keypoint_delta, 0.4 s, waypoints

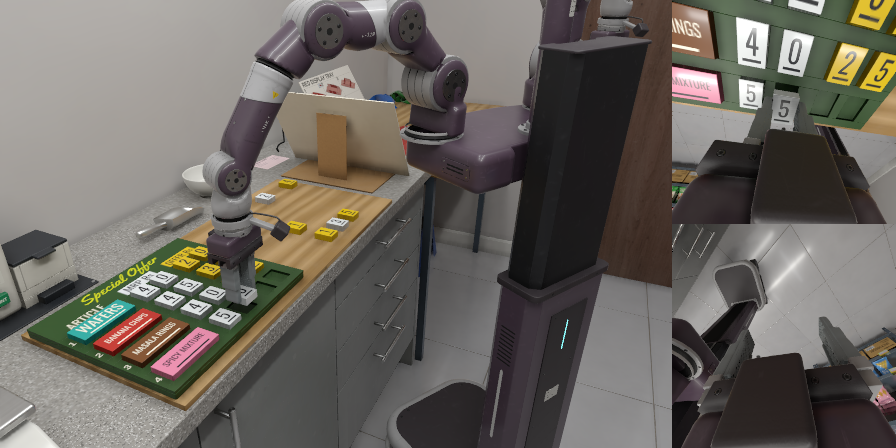R 699 269 1392, 0 100 0, 85 0 53, 94. L -182 515 784, 0 100 1, 45 -1 89, 33. Base. Camera 1493, -1 44 90, 100 2 0

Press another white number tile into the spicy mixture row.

R500500500500500499500500499 L499508502487501471515500529 B500500500
